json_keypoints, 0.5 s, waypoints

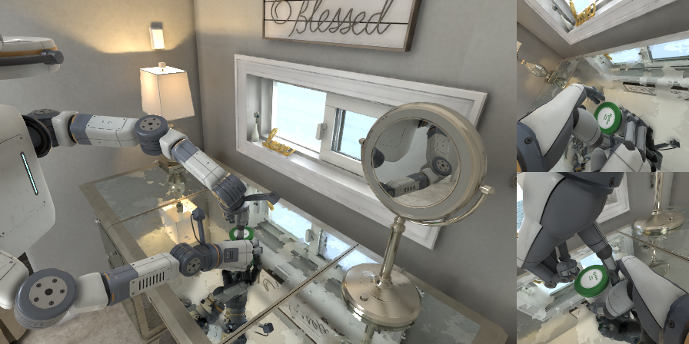R 556 165 17, -1 81 -59, 100 4 4, 54, tips 15 11 125, 24 81 125, 6 79 125, -10 43 56, -22 42 51. L 556 176 61, 0 0 -100, 3 -100 0, 79, tips 15 0 124, 23 -94 125, 6 -94 125, -10 -40 66, -21 -39 59. Camera 652 -512 602, -7 89 -45, 100 8 1
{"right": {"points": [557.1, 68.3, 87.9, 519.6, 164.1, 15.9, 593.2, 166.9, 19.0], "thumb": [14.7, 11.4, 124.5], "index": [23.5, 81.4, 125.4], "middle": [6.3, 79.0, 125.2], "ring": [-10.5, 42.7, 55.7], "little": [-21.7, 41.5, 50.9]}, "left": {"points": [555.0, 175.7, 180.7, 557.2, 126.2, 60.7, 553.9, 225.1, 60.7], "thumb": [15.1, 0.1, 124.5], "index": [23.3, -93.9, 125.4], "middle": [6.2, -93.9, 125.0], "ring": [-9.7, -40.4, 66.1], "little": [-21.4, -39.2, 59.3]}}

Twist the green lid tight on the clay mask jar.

{"right": {"points": [557.1, 67.9, 86.0, 526.9, 163.8, 14.1, 585.7, 166.0, 16.5], "thumb": [16.6, 48.4, 115.5], "index": [21.9, 61.1, 121.9], "middle": [5.5, 60.1, 120.2], "ring": [-10.7, 43.0, 55.3], "little": [-21.2, 41.5, 51.0]}, "left": {"points": [553.9, 176.8, 178.8, 555.4, 141.9, 58.9, 553.8, 211.7, 58.8], "thumb": [16.8, -38.9, 119.4], "index": [22.6, -72.8, 125.0], "middle": [6.1, -72.8, 122.3], "ring": [-9.7, -40.4, 63.1], "little": [-21.4, -39.2, 57.3]}}
